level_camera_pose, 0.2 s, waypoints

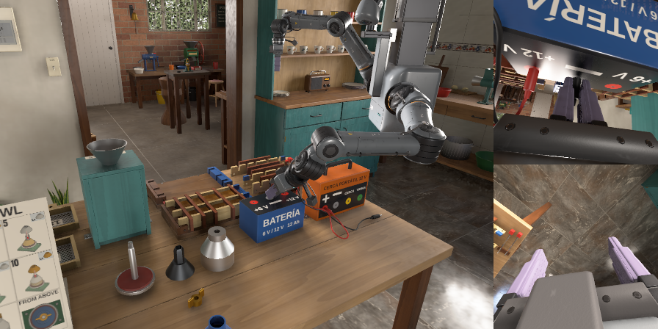R 169 223 1904, 0 100 0, 11 0 99, 94. L 91 512 987, -44 71 55, -78 0 -62, 12. Base. Camera 638, 1 38 92, 100 -1 0
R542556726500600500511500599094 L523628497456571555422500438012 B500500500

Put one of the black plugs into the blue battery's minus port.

L523628497457572555422500438032
